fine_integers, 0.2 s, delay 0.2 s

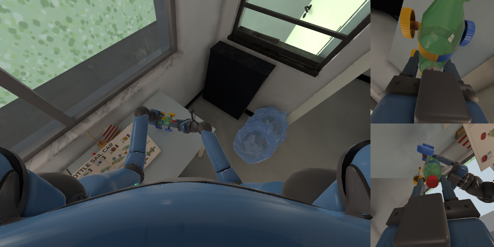R 506 57 194, 45 72 -53, -56 69 46, 44. L 566 158 127, 32 -28 -90, -88 26 -40, 61. Base. Camera 95 -1 941, 48 -1 -88, -2 -100 0
50590,5678,19423,-4959,22213,9056,4364,56627,15752,12697,-17352,24128,-6537,6129,0,0,0

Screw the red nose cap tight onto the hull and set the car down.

50187,4980,19894,-4962,22215,9055,4364,58043,21715,12680,-17884,23628,-2663,5867,-5,11,-2
